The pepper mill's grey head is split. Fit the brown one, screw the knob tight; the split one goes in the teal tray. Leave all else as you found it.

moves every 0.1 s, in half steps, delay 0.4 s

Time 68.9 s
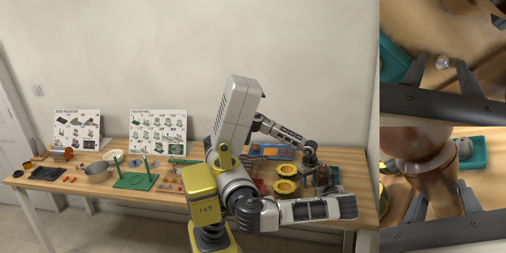C527 R611756557507542590600500492047e588691451 L603771576500600500405500468050e545687607

L500500500500500500460
L500500500500500500479
hold
hold
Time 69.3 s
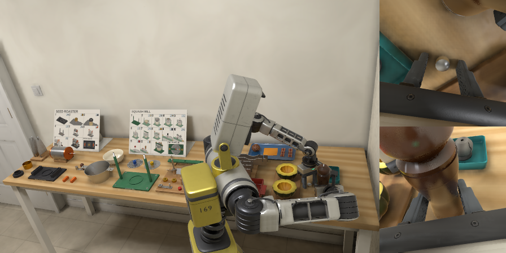C527 R611756557507542590600500492047e588691451 L603771576500600500405500468021e545687607

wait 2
L500460500500498500500
L500422500
L502402498500496500500e488450511
L501404496500492502500e494450503
L504400491500492502500
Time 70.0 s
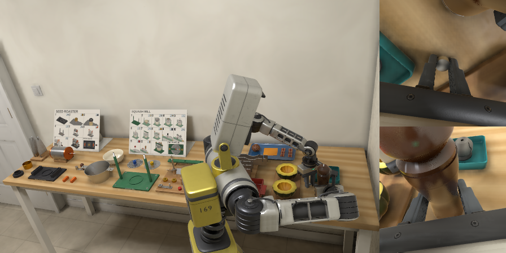C527 R611756557507542590600500492047e588691451 L603768576500600499405500467021e544685608

L506402487500492500500
L507404482500492500500
L508406476500494500500
L512408465500494500500
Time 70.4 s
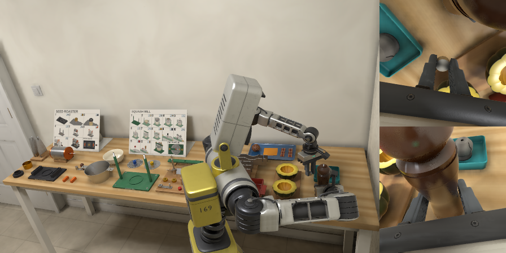C527 R611756557507542590600500492047e588691451 L604747575500600500407499463021e542675609

L516414456500492500500
L521428441500492502500
L525448428500492502500
L525484428500494500500
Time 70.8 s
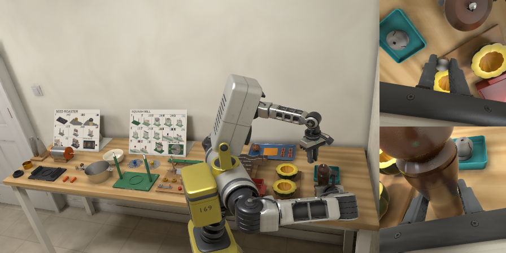C527 R611756557507542590600500492047e588691451 L605727570500600500409500458021e543667607

L520512437500494498500
L513516463
hold
hold
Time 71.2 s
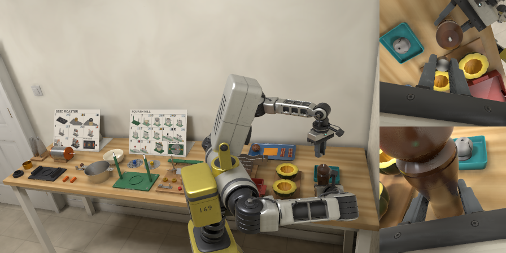C527 R611756557507542590600500492047e588691451 L610716556499600500412499453021e551662596

hold
L495510505
L492518510
L494518509
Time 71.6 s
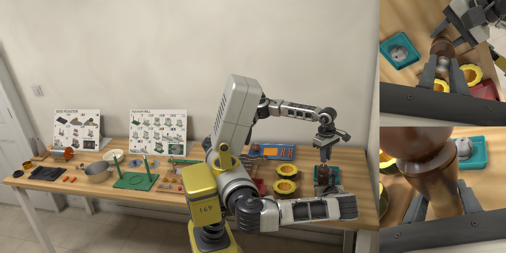C527 R611756557507542590600500492047e587691451 L612718551500600500412500452021e553662593

L498514502
L500514498
L500514500e502498498
L500512500
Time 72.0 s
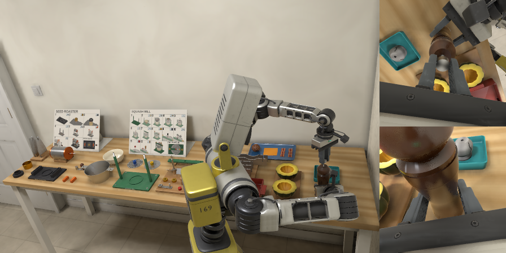C527 R611756557507542590600500492047e588691451 L611720553500600500412500452021e552663595

L500510500
hold
L500502500
hold
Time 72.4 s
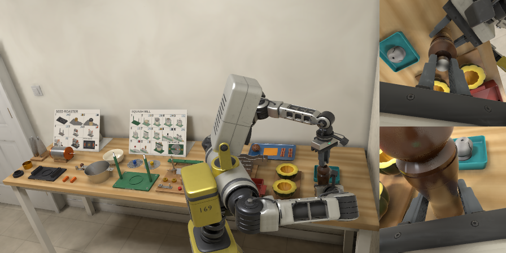C527 R611756557507542590600500492047e587691451 L611723552500600500412500452021e552664595

hold
L500502500500544500500
L500502500500588500500
L500502500500608500500
L500502500500610500500
L500502500500610500500
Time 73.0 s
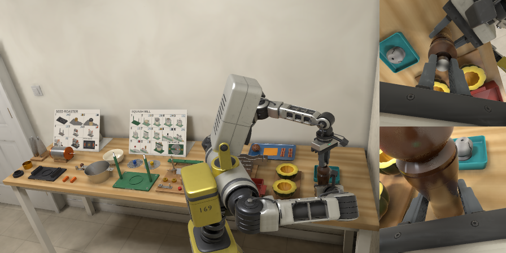C527 R611756557507542590600500492047e588691451 L611724552500600500411500455021e553664595

L500502500500608500500
L500502500498608500500
L500502500498608500500
L500502500498610500500
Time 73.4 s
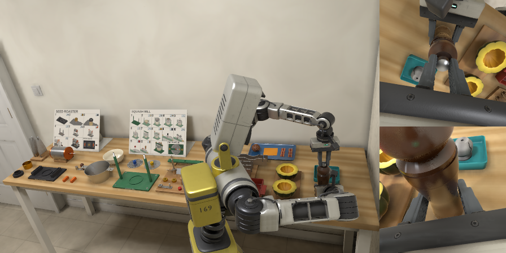C527 R611756557507542590600500492047e588691451 L611724552500600500405500531021e553667595

L500502500498610500500
L500502500498608500500e498502502
L500502500498608500500
L502502500498608500500
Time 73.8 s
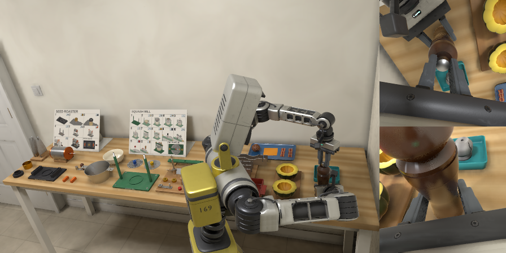C527 R611756557507542590600500492047e588691451 L611724552499600500455500589021e553669596

L502502500498608500500
L500502500498608500500
L500502498498608500500
L500502498498610500500
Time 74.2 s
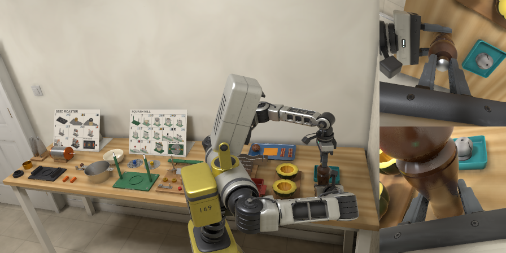C527 R611756557507542590600500492047e587691451 L611724552499600500533500594021e553670596

L500502498498610500500
L500502500498608500500
L500502500498608502500
L500502500498608502500e500502500
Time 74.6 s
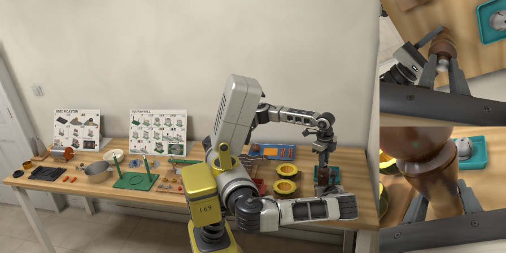C527 R611756557507542590600500492047e587691451 L611724552500600501591500542021e554672596

L500502498498608500500
L500502500498608500500
L500502498498608502500
L500502500500608502500
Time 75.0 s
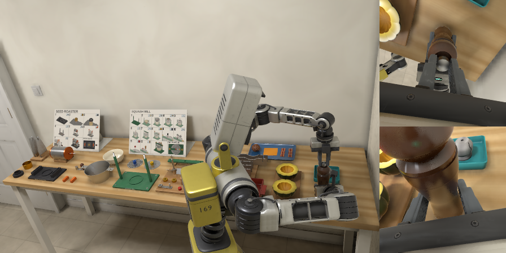C527 R611756557507542590600500492047e587691451 L611724553500600500593500464021e554673596

L500502500500608500500
L500502500498608500500
L500502500498602500500
L500502500500566500500
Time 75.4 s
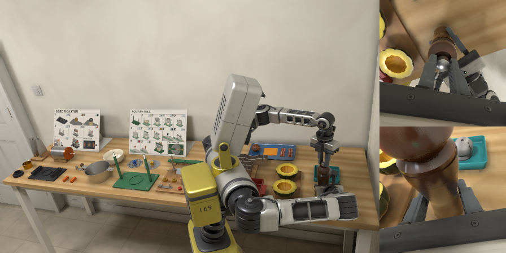C527 R611756557507542590600500492047e587691451 L611724552500600500539500408021e554674596

hold
hold
hold
L500502500500500500513
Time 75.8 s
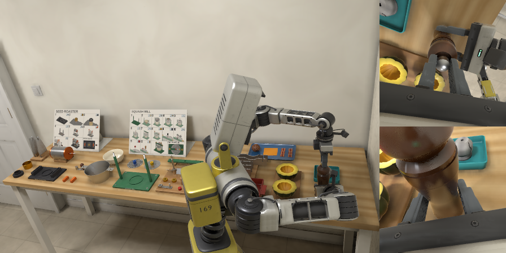C527 R611756557507542590600500492047e587691451 L611724552500600500466500406021e554675596

hold
L500502500
hold
L500500500500474500500
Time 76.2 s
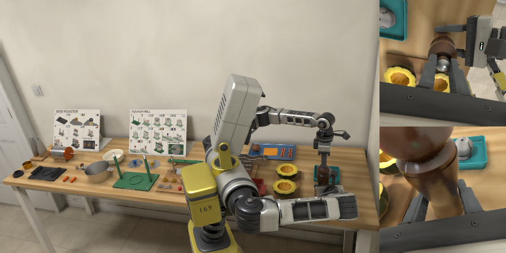C527 R611756557507542590600500492047e587691451 L611724552500600500462500408030e554675596

L500500500500430500500e498490500
L500500500500398500500
L500498500500388500500
L500498500500386500500
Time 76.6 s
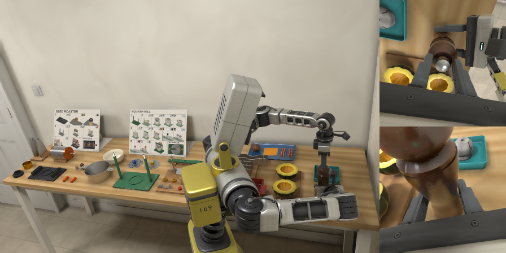C527 R611756557507542590600500492047e587691451 L611724552500600500469500405034e554675596

L500500500500386500500
L500500500500388500500
L500500500500388500500
L500500500500386500500
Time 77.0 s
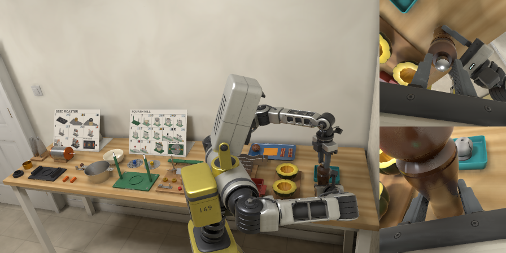C527 R611756557507542590600500492047e588691451 L611724552500600500545500411034e554674596

L500500500500386500500e500486498
L500500500500388502500
L500498500500388502500
L500500500500386500500
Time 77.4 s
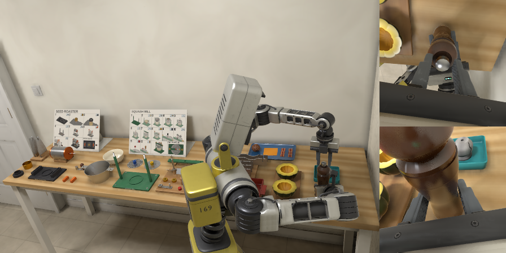C527 R611756557507542590600500492047e588691451 L611724552500600500596500474034e554673596

L500500500502386500500
L500500500502388500500
L500500500500388500500
L500500500500386500500
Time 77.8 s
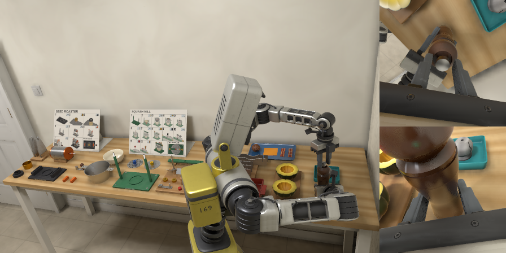C527 R611756557507542590600500492047e588691451 L611724552499600499584501554034e553671596

L500500500500386500500
L500500500500386500500
L500500502500388502500e498486498
L500500500500388502500
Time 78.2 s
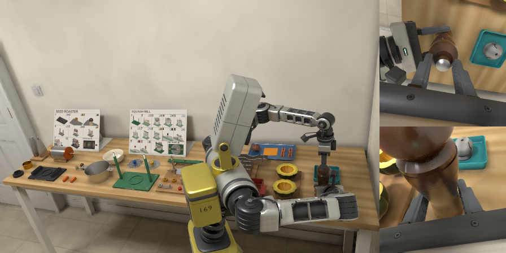C527 R611756557507542590600500492047e588691451 L611724552500600500517500599034e553670596

L500498498502386500500
L498500500502386500500
L500500500500388500500
L500500500500388500500
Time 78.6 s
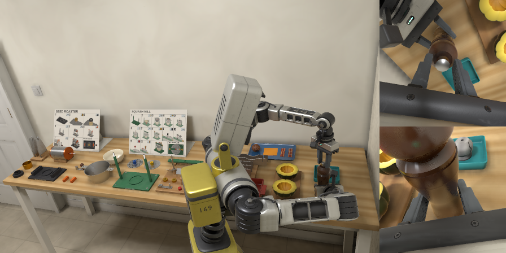C527 R611756557507542590600500492047e588691451 L611724552499600499438500579034e553668596

L500500500500386500500
L500500500500412502500
L500500500500456502500
L500500500500488500500
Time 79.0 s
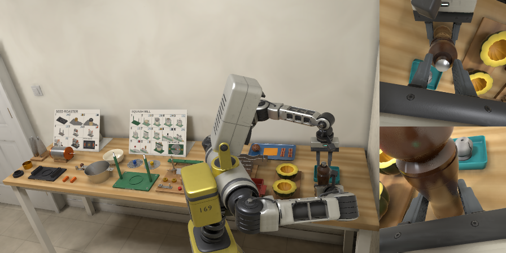C527 R611756557507542590600500492047e588691451 L611724552500600500400500507034e553666595

L500500500
hold
L500500500500500500466
hold
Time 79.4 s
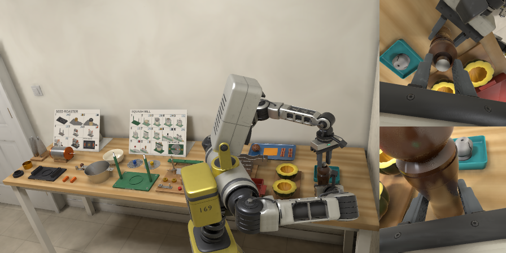C527 R611756557507542590600500492047e588691451 L611724552499600500406499467034e553666595

hold
hold
L500500500500526500500
L500500500500570500500
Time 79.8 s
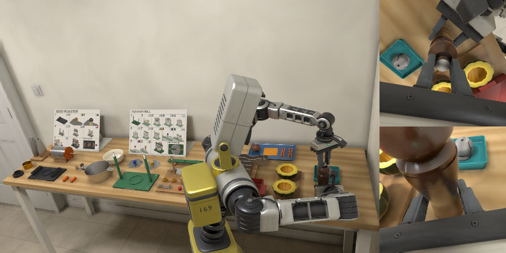C527 R611756557507542590600500492047e587691451 L611724552500600500406500467021e553666595

L500500500500602500500
L500500500500612500500e498504502
L500500500500612500500
L500500500500612500500
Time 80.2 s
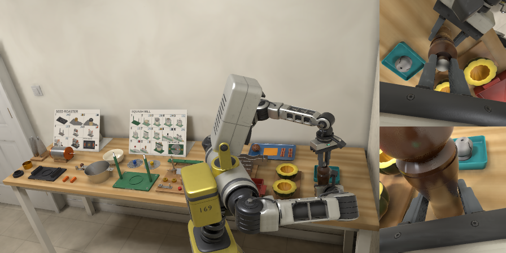C527 R611756557507542590600500492047e588691451 L611724552500600500401500490021e553666595

L500500500498614500500
L500500500498614500500
L500500500498612500500
L500500500498612500500
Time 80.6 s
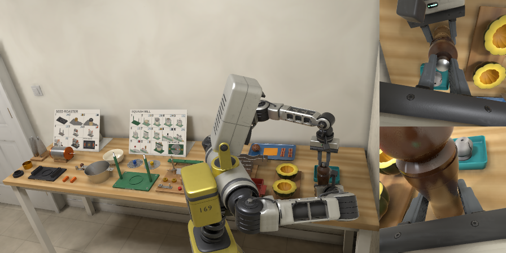C527 R611756557507542590600500492047e587691451 L611724552500600500425500566021e553668595

L500500500498614500500
L500500500498614500500e498504502
L500500498498614500500
L500500498498614500500
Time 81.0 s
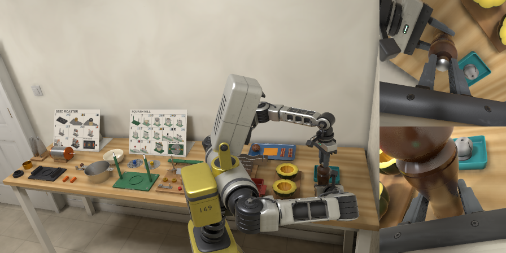C527 R611756557507542590600500492047e588691451 L611724552499600500499500600021e553670596

L500500498498612500500
L500500500498612500500
L500500500498614500500
L500500500498614500500
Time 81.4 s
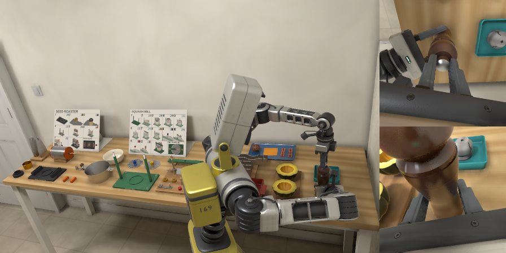C527 R611756557507542590600500492047e587691451 L611724552500600500574500568021e554671596

L500500500498614500500e500498500
L500500500498612502500
L500500500500612502500
L500500498500614500500
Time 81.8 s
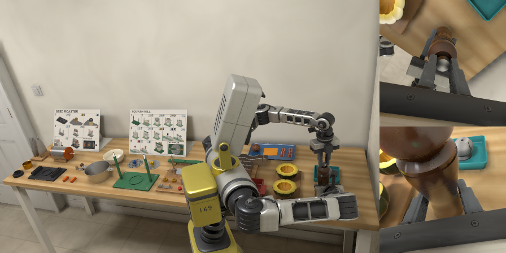C527 R611756557507542590600500492047e587691451 L611724552500600500600500491021e554673596

L500500500500614500500
L500500500500614500500
L500500500500614500500
L500500500500612500500
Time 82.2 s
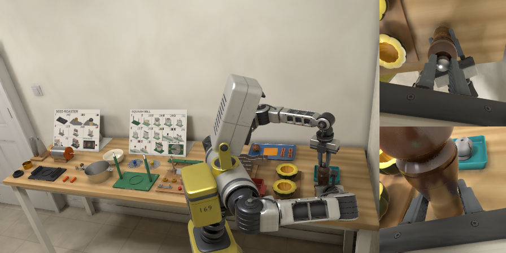C527 R611756557507542590600500492047e587691451 L611724552500600500560500420021e554673596

L500500500500588500500
L500500500500544500500
hold
hold
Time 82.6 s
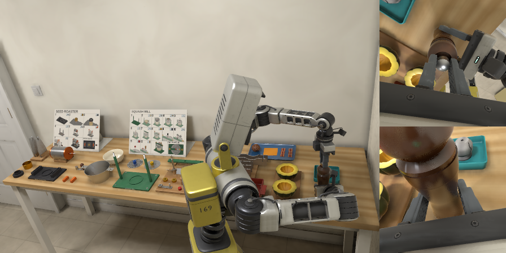C527 R611756557507542590600500492047e588691451 L611724552500600500481500402021e554675596

L500500500500500500513
hold
hold
hold
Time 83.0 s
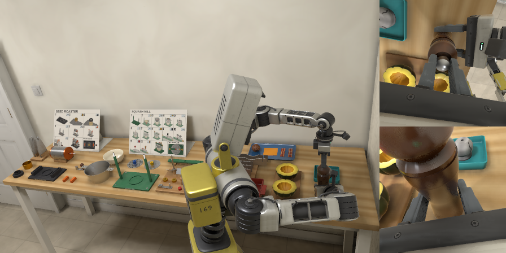C527 R611756557507542590600500492047e587691451 L611724552500600500462500407021e554675596

L500500500500492500500
L500500500500454500500
L500500500500412500500e502492498
L500500500500392500500
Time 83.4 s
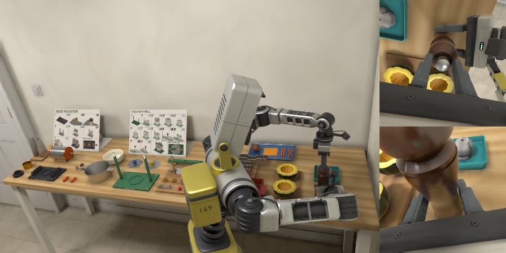C527 R611756557507542590600500492047e588691451 L611724552500600500462500407034e554675596

L500500500500388500500
L500500500500386500500
L500500500500386500500
L500500500500386500500
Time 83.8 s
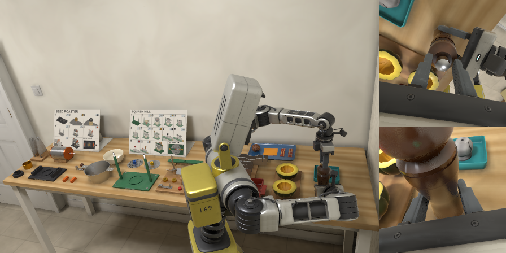C527 R611756557507542590600500492047e588691451 L611724552500600500515500401034e554674596

L500500500500386500500e498490500
L500500500500386500500
L500500500500388500500
L500500500500388502500
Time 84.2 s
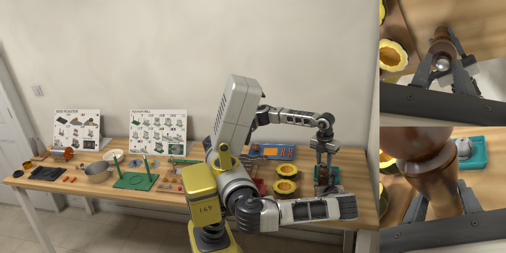C527 R611756557507542590600500492047e588691451 L611724552500600500584500445034e554673596

L500500500500386500500
L500500500500386500500
L500500502500388500500
L500500500500388500500e500488498
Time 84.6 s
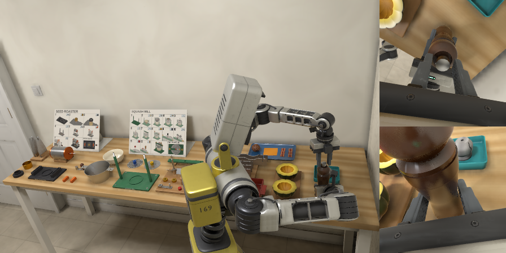C527 R611756557507542590600500492047e587691451 L611724552499600500597501525034e554672596

L500500500500386500500
L500500500500386500500
L500500500500388502500
L500500500500388502500
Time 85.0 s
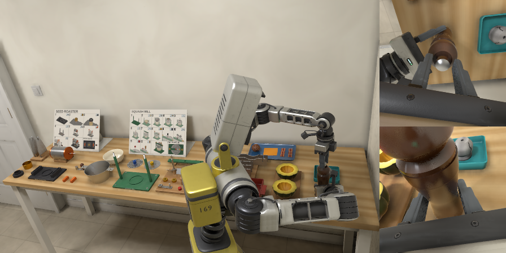C527 R611756557507542590600500492047e588691451 L611724552500600500546501589034e553671596

L500500500502386500500
L500500500502386500500
L500500500500388500500e501486496
L500500500500388500500
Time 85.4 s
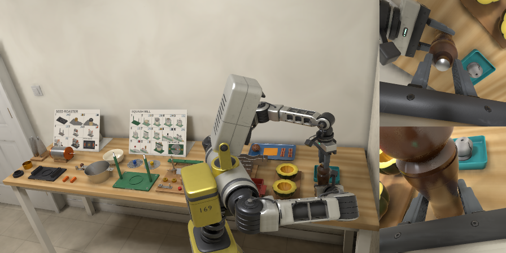C527 R611756557507542590600500492047e588691451 L611724552499600499466500594034e553669596

L500500500500386500500
L500500500500386502500
L500500500500394502500
L500500500500434500500
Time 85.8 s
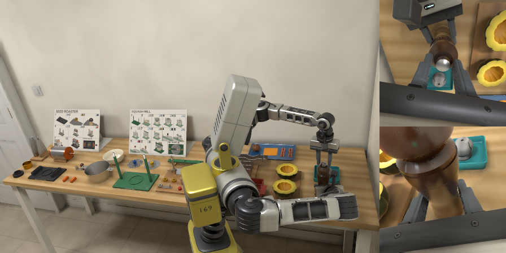C527 R611756557507542590600500492047e587691451 L611724552500600500407500537034e553667596

L500500500500476500500
hold
hold
L498500498500500500466
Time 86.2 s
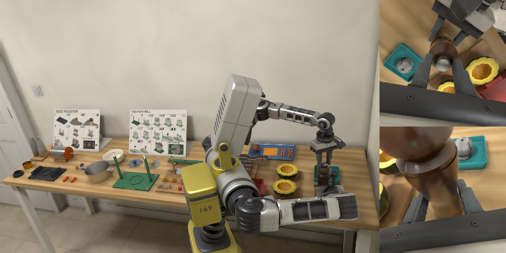C527 R611756557507542590600500492047e587691451 L611724552500600500405500469034e553666595

hold
L500500500
hold
L500500500500508500500
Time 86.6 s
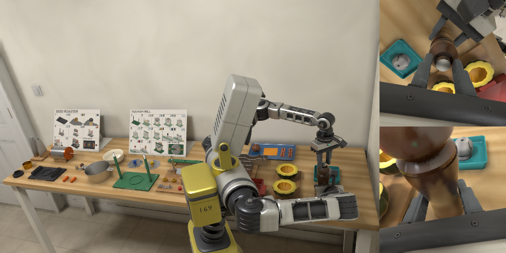C527 R611756557507542590600500492047e588691451 L611724552499600500406499467028e553666595

L500500500500546500500
L500500500500588500500
L500500500500610500500
L500500500500614498500
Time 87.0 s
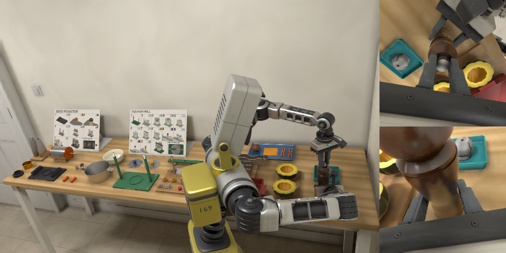C527 R611756557507542590600500492047e588691451 L611724552499600500405499469021e553666595

L500500500498612498500
L500500500498612500500e498502502
L502500500498614500500
L500500500498614500500
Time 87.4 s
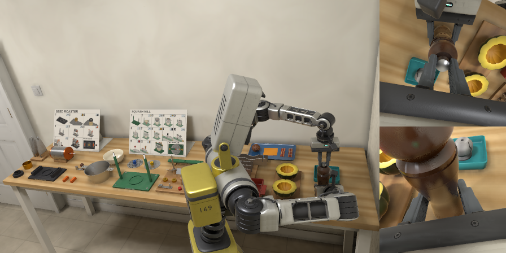C527 R611756557507542590600500492047e588691451 L611724552499600500408499540021e553668595

L500500500498614498500
L500500500498612498500
L502500500498612500500
L502500500498614500500
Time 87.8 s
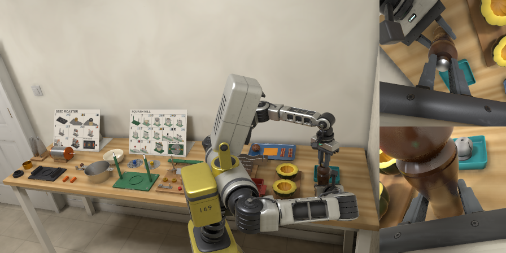C527 R611756557507542590600501492047e587691451 L611724552499600500468500595021e553669596

L500500498498614500500
L500500498498614500500
L500500498498614500500
R500500500 L500500500498612500500e498502502
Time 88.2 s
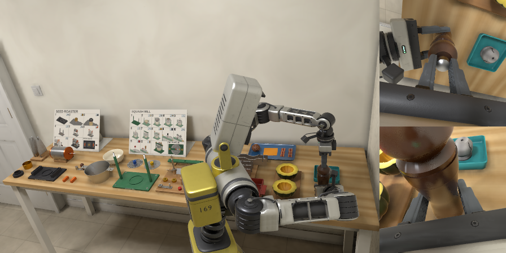C527 R611756557507542590600501492047e588691451 L611724553499600500549500587021e554671596

L500500500498612500500
L500500500498614500500
L500500500498614502500
L500500500498612502500
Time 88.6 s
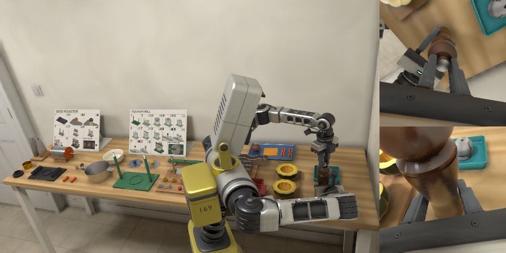C527 R611756557507542590600501492047e588691451 L611724552500600501598500522021e554672596

L500500500498612500500
L500500500500614500500
L500500500500614500500
L500500500500614500500e502496498
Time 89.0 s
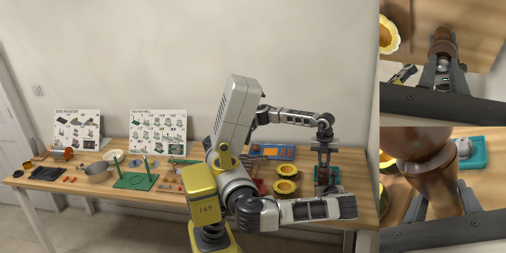C527 R611756557507542590600501492047e588691451 L611724552500600500582500443021e554673596

L500500500500614500500
L500500500500606500500
L500500500500566500500
L500500500500524500500
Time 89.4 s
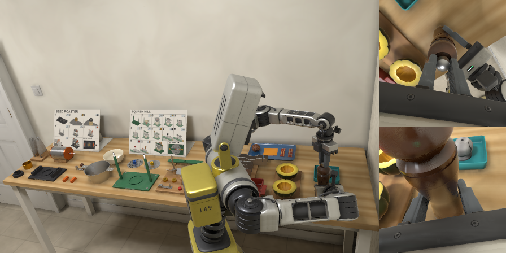C527 R611756557507542590600500492047e588691451 L611725552500600500512500401021e554674596

hold
hold
L500500500500500500513
hold
